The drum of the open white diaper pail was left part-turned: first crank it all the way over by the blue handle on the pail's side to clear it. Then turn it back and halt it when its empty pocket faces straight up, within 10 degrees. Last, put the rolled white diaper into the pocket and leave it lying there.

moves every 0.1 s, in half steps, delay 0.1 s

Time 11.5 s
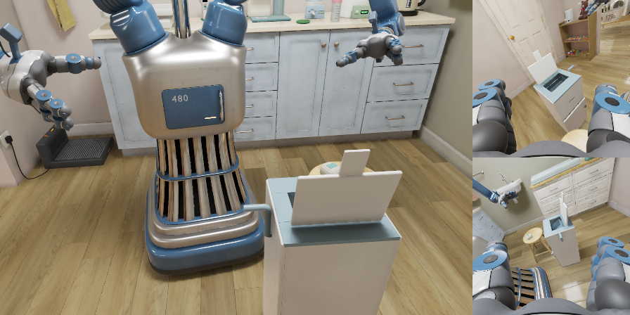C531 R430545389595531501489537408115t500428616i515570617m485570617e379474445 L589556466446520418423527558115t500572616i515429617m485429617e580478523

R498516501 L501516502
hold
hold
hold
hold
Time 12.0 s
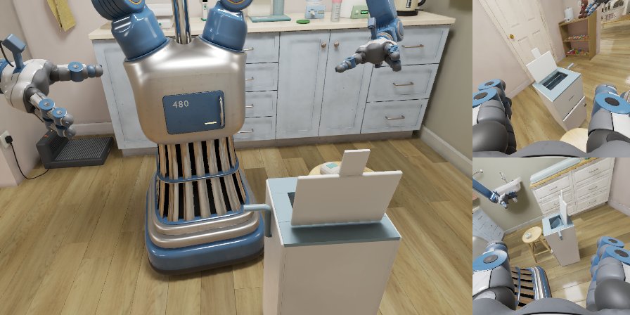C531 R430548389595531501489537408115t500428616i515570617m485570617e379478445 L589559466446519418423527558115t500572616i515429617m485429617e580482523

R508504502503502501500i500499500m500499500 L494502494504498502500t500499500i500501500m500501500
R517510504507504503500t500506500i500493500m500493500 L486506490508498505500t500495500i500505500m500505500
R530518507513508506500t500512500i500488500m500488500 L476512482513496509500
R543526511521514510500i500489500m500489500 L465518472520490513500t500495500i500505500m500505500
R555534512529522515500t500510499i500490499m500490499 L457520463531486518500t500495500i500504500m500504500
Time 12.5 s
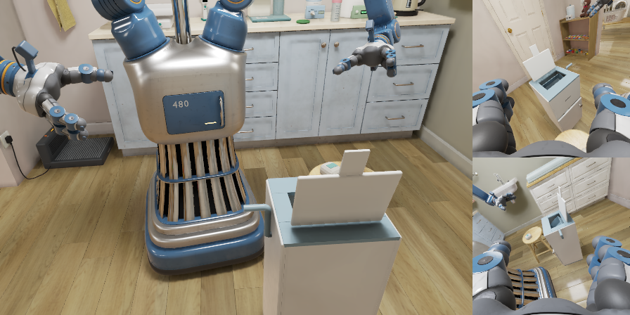C531 R436552391594535498482546413100t500437617i515560618m485560618e381477444 L584562461448524418419515556110t500567616i515435618m485435618e579480520

R561538513534528516500t500510499i500490499m500490499 L452522459537482524500t500498500i500500499m500500499
R561538513540532517500t500511500i500489500m500489500 L450524459541478526500t500493502i500505501m500505501
R559538514541536516500t500512500i500488500m500488500 L452524462542476528500t500499500i500501500m500501500
R559536514540540514500t500512500i500488500m500488500 L455522463542472528500t500495501i500504501m500504501
R556534514540542514500t500512500i500488500m500488500 L456520464542470528500t500489502i500509502m500509502
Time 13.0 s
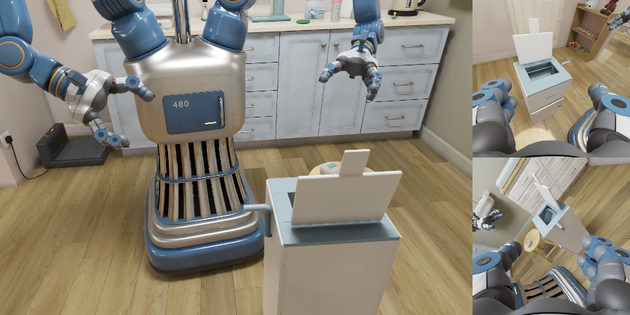C531 R453563394585551486450568446071t500452616i515546618m485546618e390472443 L571568450457543421410475535102t500562617i515438618m485438618e574473513

R553532511538542514500i500492500m500492500 L458520465539468527500t500500499i500501500m500501500
R553532511536544512500t500507499i500495499m500495499 L459520467539466527500t500495501i500505501m500505501
R553532511535548511500t500502500i500498500m500498500 L459518467538464526500t500506498i500496498m500496498
R553532511534548509500t500503500i500497500m500497500e537502488 L459518467535464525500
R549530514531546508500t500511497i500490498m500490498e569492489 L461518468531464523500i500496499m500496499
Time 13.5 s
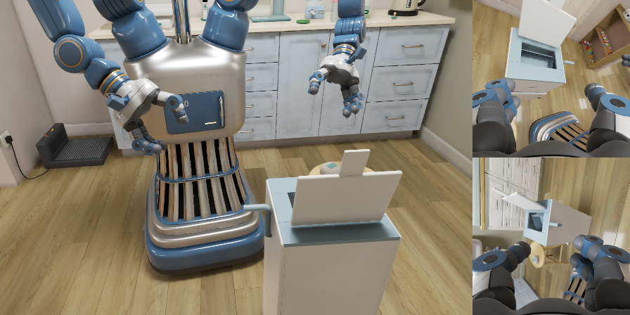C531 R468572397569567473430572499055t500461616i515538617m485538617e399471441 L559574441469561428416446491097t500560617i515441618m485441618e568468505

R545528511528546506500t500502500i500498500m500498500e596484493 L466516470530462521500
R546528508525550505500 L466518470529460519500i500499500m500499500
R549532509525554505500i500502501m500502501 L461520468529458519500
R553534509524556504500e638496518 L459524467529456519500
R554536506520558501500e651504531 L460524464529454519500
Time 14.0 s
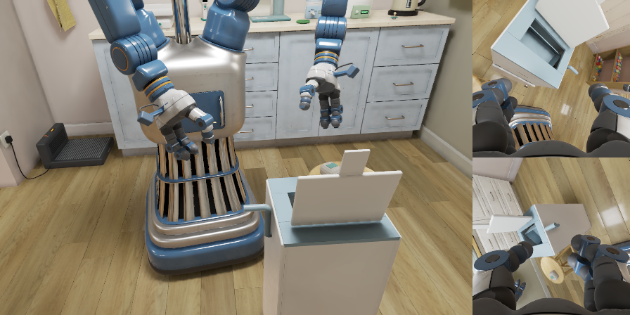C531 R482581401550578463439562549049t500463616i515535617m485535617e431468441 L548580432482576438441441445102t500562616i515438618m485438618e562466494

R554538506519558500500e657514544 L460528464526450519500
R554542503517558501500e661528561 L460532464524450515500e423498407
R555548500514556500500e659546573 L462538463522450512500e407504400
R556550495511554498500e645562578 L463542462519450511500e405514409
R548552490506550498500e612572563 L471546466515456509500e415524419
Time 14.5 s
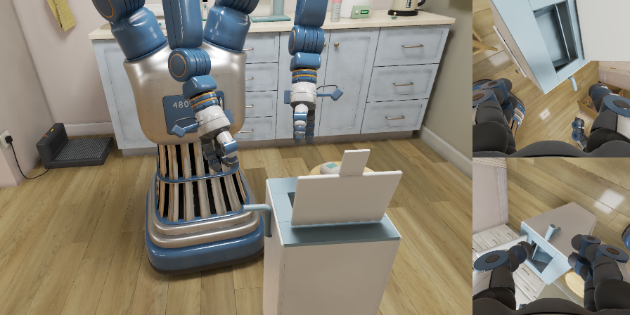C531 R497594401529585455474552582050t500463616i515536617m485536617e472478457 L537590421496587451483451414102t500563616i515438618m485438618e543468470

R538554485503542498500e576572541 L480548473513464506500e427532431
R526548481503528498500e547564517 L489546479509474503500e445536448
R516542480502516499500 L494542487507484503500e463536462
R506530484500508500500 L498532494e479528475
R503518491 L501520497500498500500e487518484
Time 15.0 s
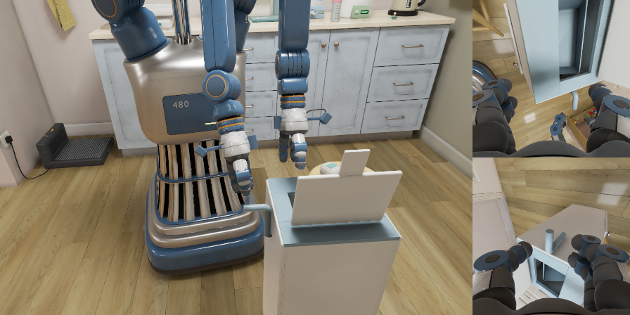C531 R503606396518586452495550587050t500463616i515536617m485536617e484493462 L534602416502591458504458409102t500563616i515438618m485438618e530477457

R502508496 L501510497
hold
R500500500
hold
Rt500501500i500499500m500499500 Lt500499500
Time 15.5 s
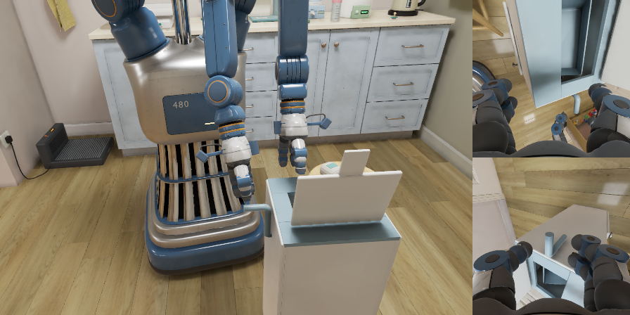C531 R504607396518586452495550587050t500463616i515536617m485536617e484495461 L534603416502591458505458409102t500563616i515438618m485438618e529478456

R501504497t500505500i500495500m500495500 L500504500t500495500i500504500m500504500
R501510494 L500512500
R503520491t500505500i500495500m500495500e507526500 L501528497t500495500i500504500m500504500e488526482
R506530484t500505500i500495500m500495500 L502542492t500495500i500505500m500505500e483542473
R509536480t500505500i500495500m500495500 L501548490t500495500e483548473
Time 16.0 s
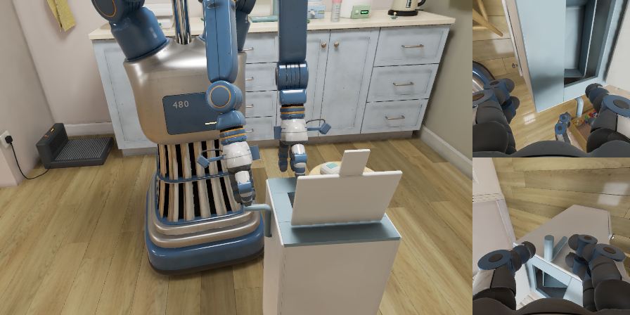C531 R505612393518586452495550586040t500468616i515531618m485531618e485500460 L535609415502591458505458409092t500557616i515442618m485442618e527484453

R509540477t500505500i500495500m500495500 L501548490t500495500i500505500m500505500e482548476
R509538480t500505500i500495500m500495500e500546488 L500540493t500495500i500505500m500505500e480542480
R507534481t500505500i500495500m500495500e500544493 L500530493t500495500i500505500m500505500e478530484
R506528484t500505500i500494500m500494500 L500520496t500495500i500505500m500505500e480526487
R503522486t500505500i500494500m500494500 L499512498t500495500i500505500m500505500e486516493
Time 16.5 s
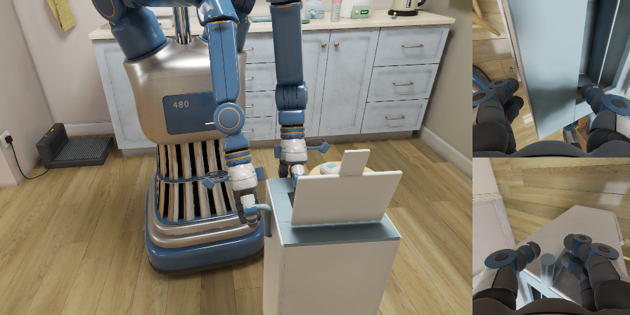C531 R507621388518586452495550587028t500474616i515525618m485525618e484510457 L535619413502591458505458409080t500551616i515448617m485448617e523493448

R503516491t500505500i500494500m500494500 L500506500t500495500i500505500m500505500
R502510496t500505500i500494500m500494500 Lt500495500i500505500m500505500
R503504498t500505500i500494500m500494500 Lt500495500i500505500m500505500
Rt500505500i500494499m500494499 Lt500501500i500505500m500505500
Rt500505500i500493501m500493501 Li500505500m500505500
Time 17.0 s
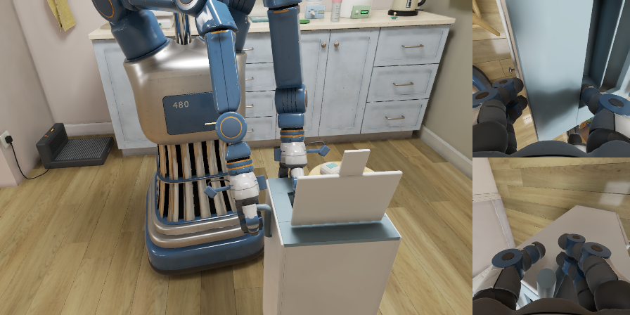C531 R508624386518586452495550587014t500481616i515517618m485517618e483514455 L535620412502591458505458409069t500546616i515454617m485454617e521495447

Rt500505500i500493502m500493502 Lt500493499
Rt500505500i500493502m500493502 Lt500481496i500512498m500512498
Rt500505500i500492500m500492500 Lt500472492i500519496m500519496
Rt500505500i500493498m500493498 Lt500473491i500521495m500521495
R499498506t500502499i500497499m500497499 Lt500473491i500522494m500523494
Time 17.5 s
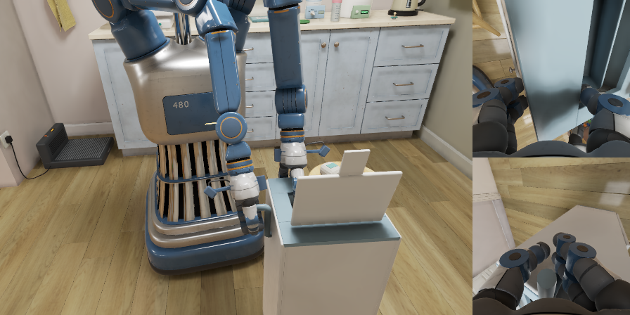C531 R508624386518586452495550587000t500488616i515509620m485509620e483514455 L535620412502591459505459409065t500543615i515456617m485456617e521495447

R499496513t500508495i500492496m500492496
R500496529t500515489i500486492m500486492
R498496544502500499500t500520483i500479486m500479486
R496508560507500500500t500515487i500484489m500484489e529496541
R500524574512500500500t500513492i499488492m501488492e526500540
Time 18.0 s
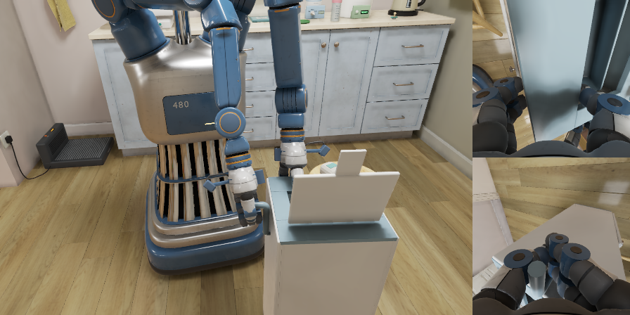C531 R506624394518587454496548588000t500496611i518498614m482498614e487512461 L535620414502592460504460408063t500540615i518455617m488453617e521495447

R500548578513500501500t500514490i497490492m503490492 Lt500478493i496524494m496527494
R499576572516500502500t500515489i497490492m503490492
R495594555516500502500t500515488
R495596541513500501500t500514488m503490491
R496598534513498501500i497490491
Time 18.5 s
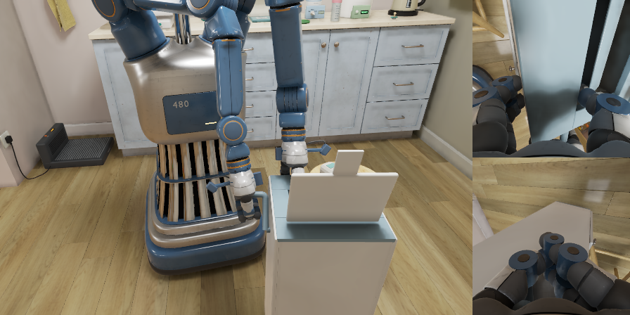C531 R507638407518592464496537593000t500501610i519495612m481495612e488517461 L536620414502592460503460408063t500540615i519455617m488453617e522495447

R498604523513498499500t500513488m503490491 L495500496
R501604509515498497500t500513488 L496500505
R501592502517496496500i496491492 L497498514t500476491m497524494
R503574491514496496500t500512489 L496498519
R502560484509498496500t500508492i497495495m503495495 L494498520t500474491i499522495m499522495
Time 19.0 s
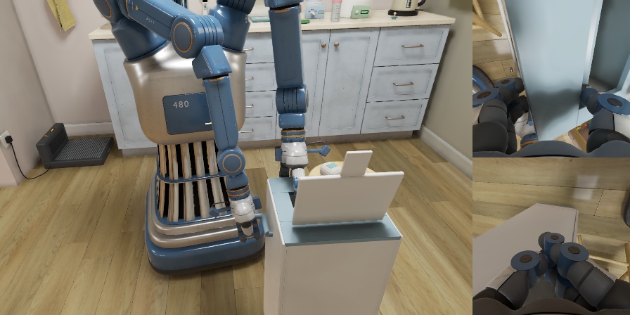C531 R507661411521595475495527596000t500502610i519494611m481494611e474540450 L536620413502591459505459409064t500544616i515457617m484457617e522495447

R501546483505500497500t500504496i497499498m503498498 L494498520
R499536484505500497500t500500499i497502501m503502501 L492498517
R497528488t500496502i497506503m503506503 L494498516
R494520494503498498500t500493505i497509506m503508506 L493498514
R494514499t500493505i498508506 Li504522495m503520495
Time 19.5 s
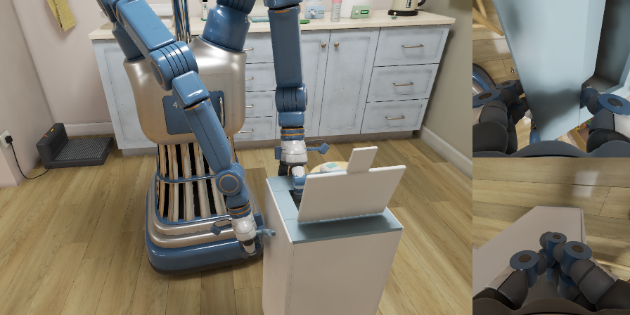C531 R508668406523594476495526596000t500500611i519496612m481497612e463552446 L535620415502591459507459409064t500544616i512456617m481458617e521495447

R494512502504500500500m502507505
R493510504
Rt500497502
Li505522495m505519495
Ri498501500
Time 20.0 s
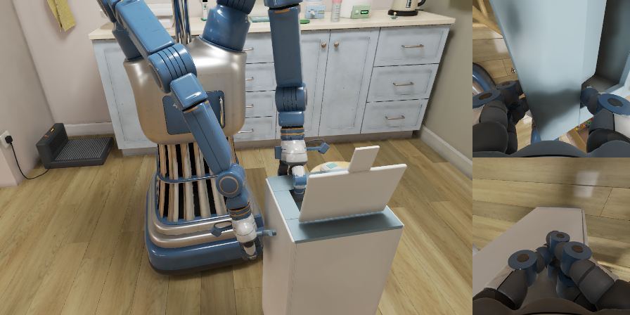C531 R508668406523594476495526596000t500496614i519503617m481501616e462553446 L536620416502591459507459409064t500544616i511456617m481458618e521495447

hold
hold
Ri498501501
Rm503502501 Li506522495
Ri497500500
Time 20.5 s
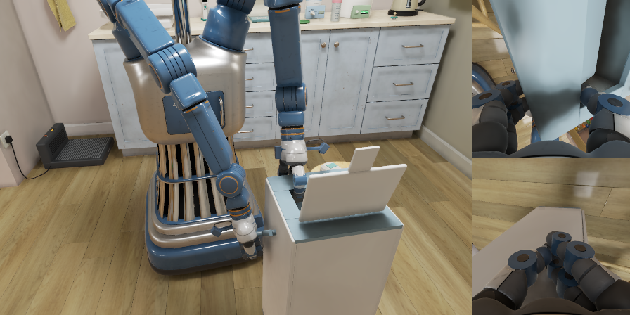C531 R508668406523594476495526596000t500496614i519503617m481501616e462553446 L536620416502591459508459409064t500544616i512456617m481458618e521495447

hold
hold
Li506522495m506520495
hold
hold
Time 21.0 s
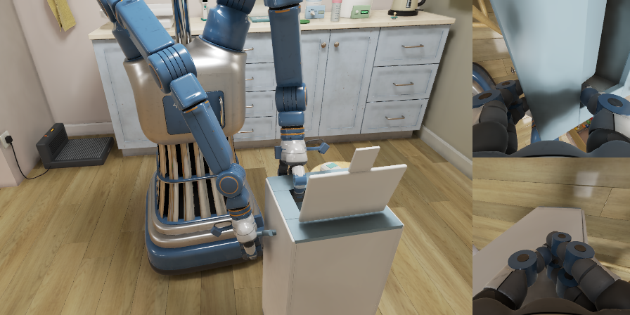C531 R508668406523594476495526596000t500496614i518503617m481501616e462553446 L535620416502591459508459409064t500544616i512456617m482458618e521495447

hold
hold
Rm502503501 Li507522494m506520494
hold
hold
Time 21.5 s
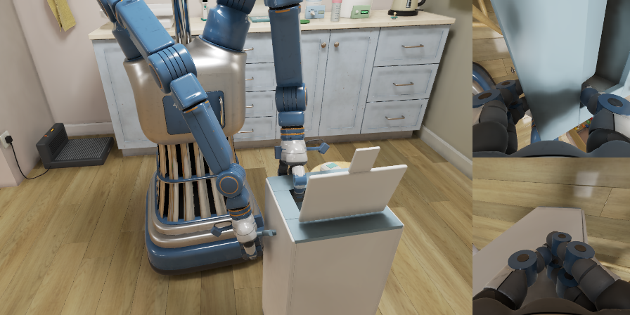C531 R508668406523594476495526596000t500496614i518503617m481501616e462553446 L535620416502591459508459409064t500544616i513456617m482458618e522495447

hold
hold
hold
hold
hold
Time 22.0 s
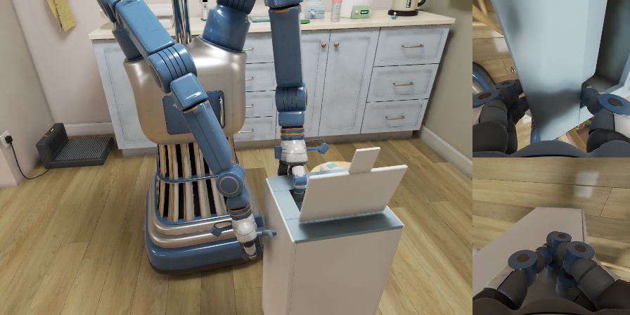C531 R508668406523594476495526596000t500496614i518503617m481501616e462553446 L535620416502591459508459409064t500544616i513456617m482458618e522495447

R494502509
R493492514
R493476519 Li508522495m506520494
R495456522
R496432527500500500500 L499498498
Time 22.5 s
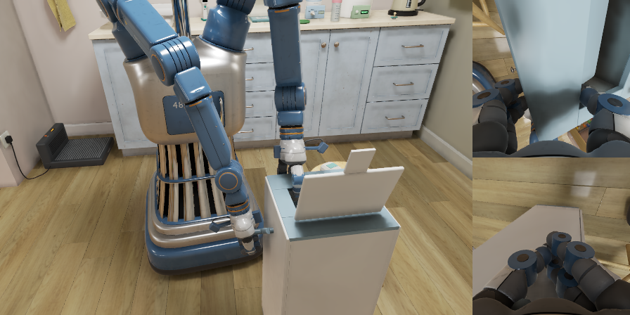C531 R507664409523595478495524597000t500496614i518503617m481501616e467544446 L535620417502592460507460409064t500542615i515456617m484456617e521494447

R493420530499500503500 L500498493
R495410515495502503500 L498498482t500477492i503524494m503524494
R499402491489504505500 L499498472
R503402472484504505500t500513492i498492495m501492494 L500498471
R505394459483502506500t500522483i499485489m500480485 L501498480
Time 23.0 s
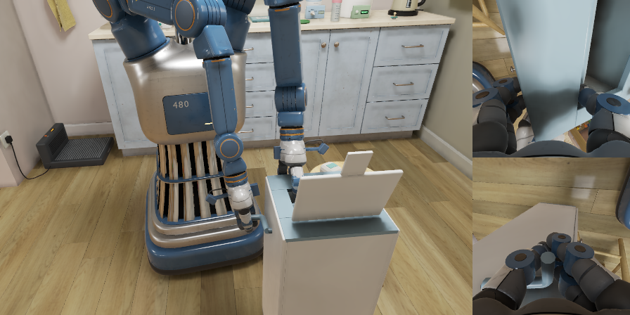C531 R506643411519594473495529596000t500489618i516502616m484507619e483521455 L535620414502592461506461408063t500540615i515455617m485455617e522494448

R506398444481502503500t500527476i499481485m500476481
R508412431481502500500i499484487m501478483
R507432419483502499500t500524479
R506448410482504498500t500519483i497492493m502483485 Li507523494m505521494
R505466404484504498500t500515487i496493494m504484487
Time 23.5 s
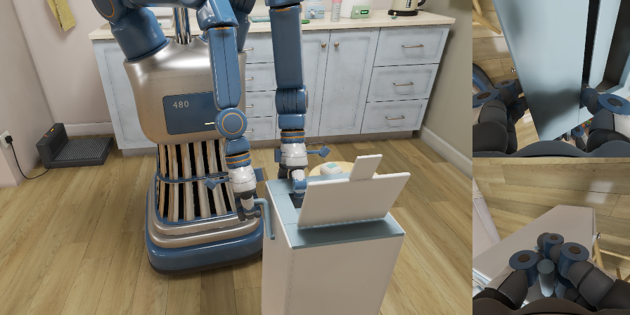C531 R507625395518589459494543590000t500500611i519492610m482498614e483511456 L534620411501591459507459409064t500543616i513456617m483458617e522495447

R505482404487504499500
R505494409490504499500t500514487m503487489 Lt500473491i502522495m502520495
R503516417493502500500i496492493 L504498514
R504516426t500514486
R503510438
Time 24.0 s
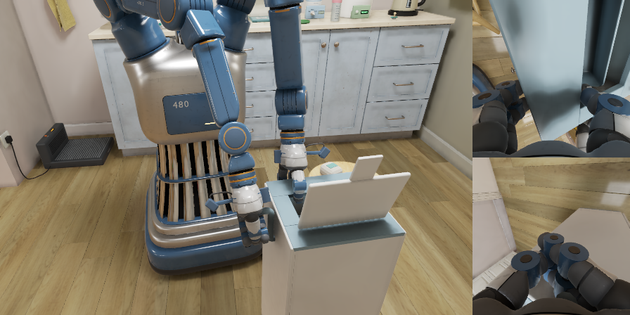C531 R509626374518585451495550586000t500502611i519493611m480494612e470521443 L535620411502591459507459409064t500544616i511456617m481459617e522495447

R501516450m504490491
R497518462
R494516473t500513487i496492493m504491492
R491514479t500509491i497496496m504495495
Rt500505495i497499498m504499498
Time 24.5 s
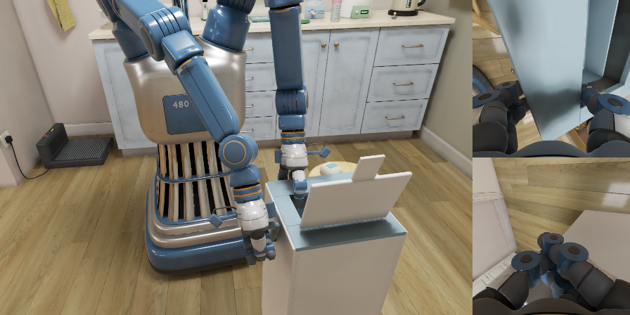C531 R511628367518586452494550586000t500502610i519493610m479493610e462533439 L535620411502591459507459409064t500544616i511456617m481459617e522495447

Rt500501499i497503501m504503501
Rt500497502i497507504m504507503
Rt500493504i497510507m504509506
Rt500493504i498510507m503509505
hold
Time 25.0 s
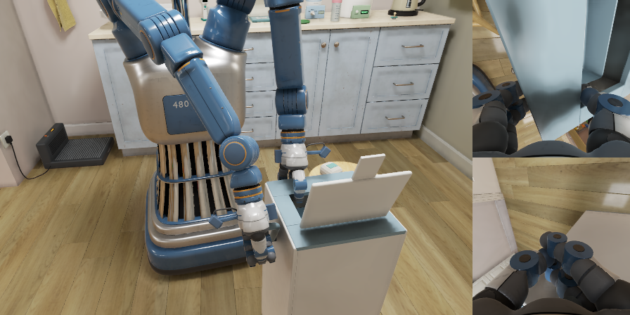C531 R511628366517586451495550586000t500498612i519498613m480498614e462534439 L535620411502591459507459409064t500544616i511456617m481459617e522495447

hold
R490508499t500495503i500505502m500507503 L500494512t500483496i502514498m502512498
R491506504t500483506i500517506m500517506 L499490513t500497500i500503500m500502500
R493504512t500468505i498532505m502533505 L499480513t500501500i500499500m500499500
R493500519t500465501i497539502m502535501 L500470514t500501500i500499500m500499500
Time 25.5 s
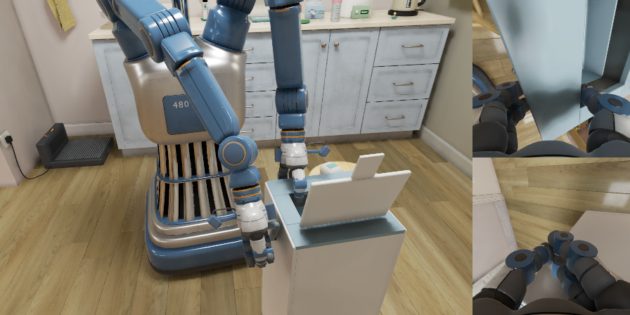C531 R510628367517586451495550586005t500484618i519512619m481512619e463531439 L535619413502591460506460409067t500546616i510456617m480458618e522494448

R489496526t500474499i497528499m503530498 L501460516t500501500i500498500m500498500
R479494530t500483497i498518497 L503458519t500502500i500497500m500497500
R465492520t500492498i499509497m502511498 L507460526499502498500t500507500i502492500m502491500
R452492507 L512464537499504498500t500511500i504489500m503487500
R440490496i499503499 L518472553500508496500i504492500m504489500
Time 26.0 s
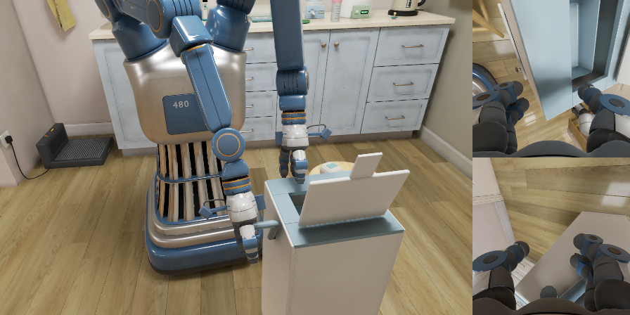C531 R503627373518586451496550586060t500458616i516540618m484540617e469520441 L537609419502591458503458409078t500551616i512449617m482452618e522484451

R435486492m501501500 L524484563501512490500i503495500
R436478489t500501500i499500500m501500500 L531496573500518486500
R439468490 L533504581501522483500i501499500
R441466490e486460493 L535508584501526480500
R444464491e479458490 L536508586502530477500
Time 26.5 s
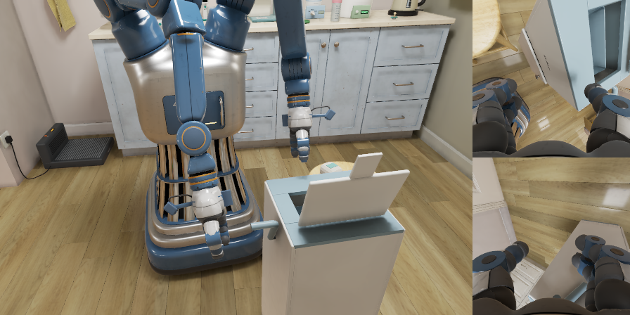C531 R485620370518585451496550586060t500458616i515541617m485541617e468511441 L545607440507590458481459411090t500557616i515445617m484445618e520485450

R450466492 L538508588504530476500
R457470492 L538508588504532476500
R464476492 L536508586503532475500
R475482495 L536508586504532473500
R484488498 L536510586507532474500
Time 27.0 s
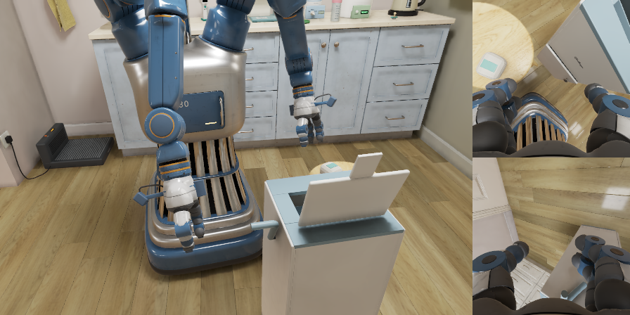C531 R474613368518586452495550587060t500458616i515541617m485541617e463503439 L555610464515589457446471421090t500557616i515445617m484445618e521501446

R490492499 L536514586505532475500
R494496499 L541520583506530477500
L544528579506528477500
L546544563506526480500
L545558545507524481500
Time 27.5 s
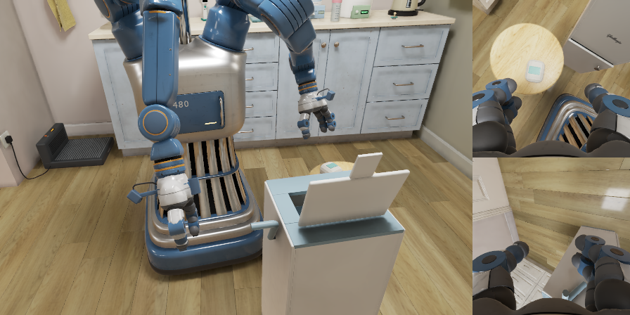C531 R473612367518586451496550586060t500458616i515541617m485541617e462502438 L567617485522587457421490439090t500557616i515445617m484445618e532528448

L537562517506518484500
L526560493504512488500
L517552482503508493500
L511540484e503514505
L509526487e516498506
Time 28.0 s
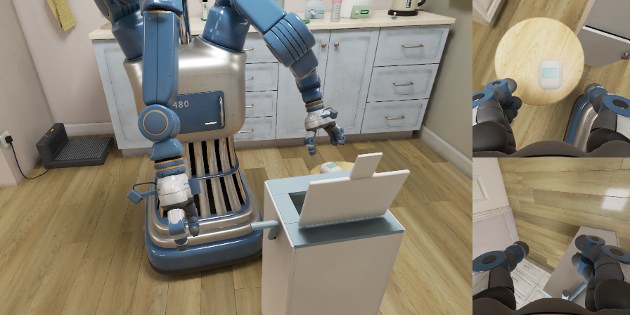C531 R473612367518586452496550587060t500458616i515541617m485541617e462502438 L574632485525587457414500448090t500557616i515445617m484445618e533540451

L505514492e518492505
Le509494503
L502500499
hold
hold
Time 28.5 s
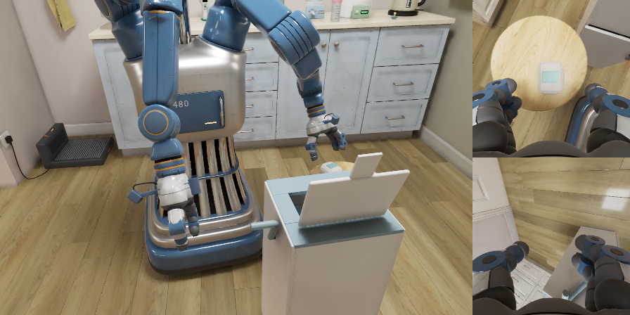C531 R473612367518586452495550587060t500458616i515541617m485541617e462502438 L575634484526587458414500448090t500557616i515445617m484445618e536539452

L501506497t500498500i500503500m500502500
L505514492499498498500t500493500i500509500m500507500
L509526485499496498500t500489500i500512500m500511500
L513536480t500489500i500512500m500511500
L515540479500498500500t500489500i500512500m500511500
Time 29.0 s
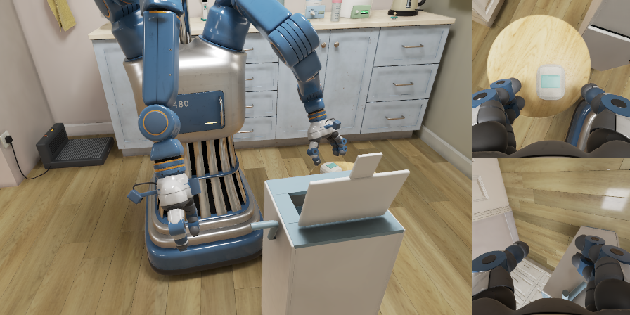C531 R473612367518586452496550587060t500458616i515541617m485541617e462502438 L577640480527586458415500447073t500549616i515454617m484453618e536541453

L513538480t500489500i500512500m500511500
L509532485t500488500i500512500m500512500
L507526488t500488500i500512500m500512500e514506507
L505516492t500487500i500512500m500513500e519498507
L504508495t500495499i500502499m500504499e516494506
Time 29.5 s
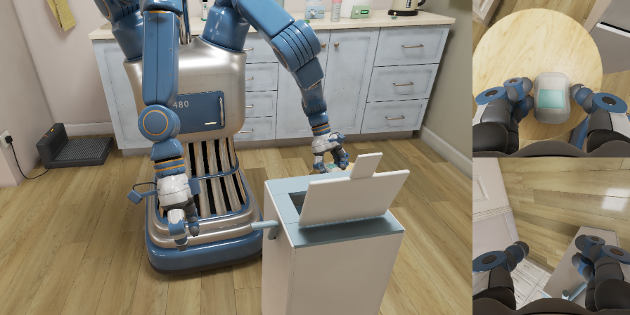C531 R473612367518586452496550587060t500458616i515541617m485541617e462502438 L579648476527586458416500446044t500534617i515469618m484467618e539543455

L501504497t500494498i500504499m500505499
Lt500491497i500507498m500508498
Lt500490497i500509498m500509498
hold
hold
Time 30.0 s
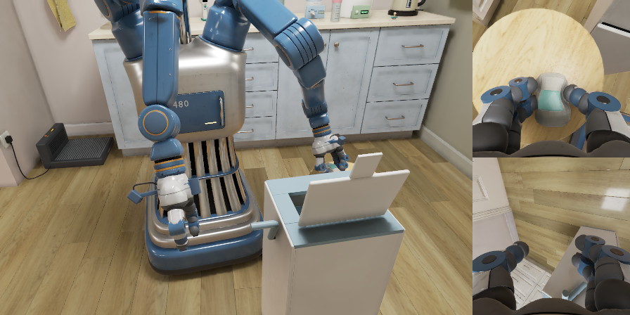C531 R473612367518586452496550587060t500458616i515541617m485541617e462502438 L579648476527587458416500446031t500527615i515474616m485472617e540543455

Li500505499m500506498
Lt500495498
hold
Lt500495498
Li500504499m500505499
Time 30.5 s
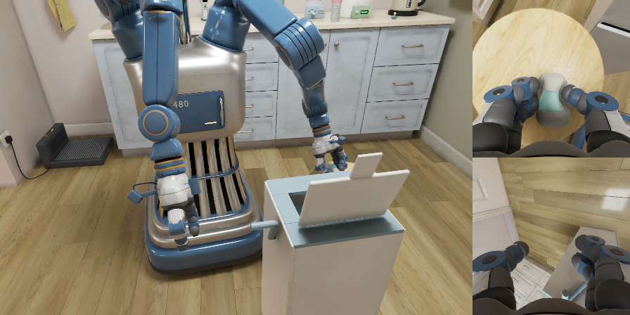C531 R473612367518586452496550587060t500458616i515541617m485541617e462502438 L579648476527587458416500446027t500525614i515476616m485474617e539543455

hold
L500492500
L500480500i500504499
L498460494m500505498
L496440486
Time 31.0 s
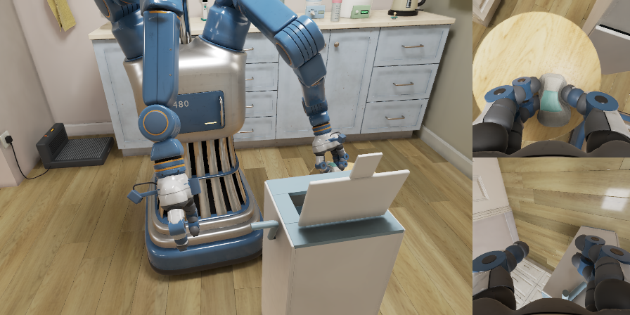C531 R473612367518586452495550587060t500458616i515541617m485541617e462502438 L579644475527587458416500446026t500525614i515477617m484475617e539539453

L490426473503504501500t500495498
L485418458507508500500
L479416445511514498500t500495499
L476422437515518497500
L475428433518522498500i500504498
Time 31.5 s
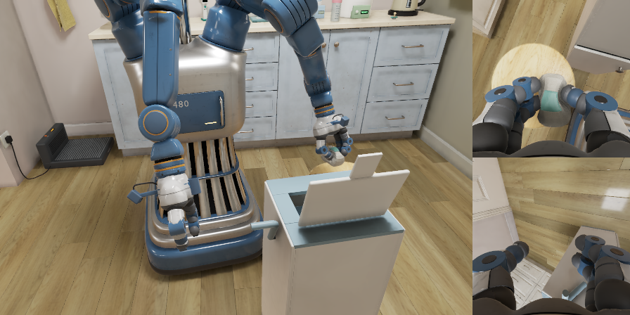C531 R473612367518586452496550587060t500458616i515541617m485541617e462502438 L574623463524589462411505455025t500524615i515477617m484476617e528515446

L473432429518524498500t500495498m501505498
L473438429519526497500
L472442427521528499500i500504499m501504499e449422509
L473446425519530500500t500496498
L470452424520530501500i500503499
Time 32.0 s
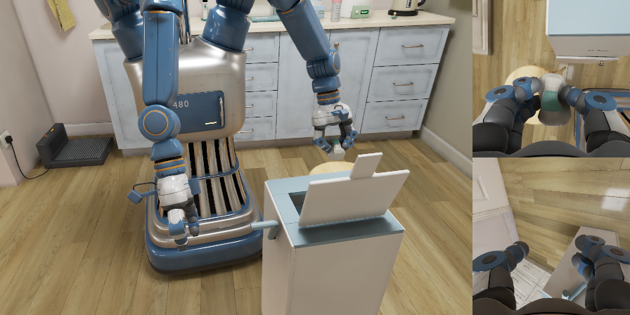C531 R473612367518586452496550587060t500458616i515541617m485541617e462502438 L567606443517595474403513481025t500524615i515478617m485476617e513492447

L469458422520530501500t500496499
L471460419517530501500t500497499i500503499e482466512
L471466414517530504500m500503499e455502496
L468474414517530504500t500497499i500502499
L465482413517528504500
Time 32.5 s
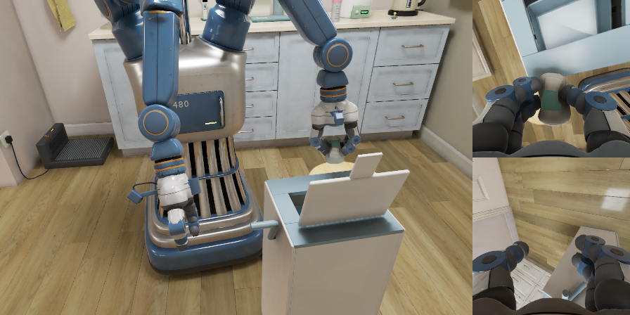C531 R473612367518586452496550587060t500458616i515541617m485541617e462502438 L559596419510599486401511512025t500524615i515478617m485476617e504486448

L464488411515526505500t500498499
L468494414512522504500m500502499
L472500420509518503500
L480510436507514503500i500502500
L490518452504510502500m500503499e510552489
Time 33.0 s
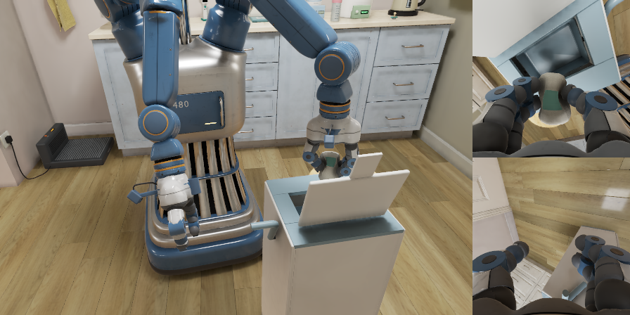C531 R473612367518586452496550587060t500458616i515541617m485541617e462502438 L551596397505600496405506532026t500525615i515478617m485475617e501500444

L496518472503506501500t500496499e509540492
L499514487i500503499e507522496
L500506496498500501500t500497499
Li500502499
Lt500498499m500502499
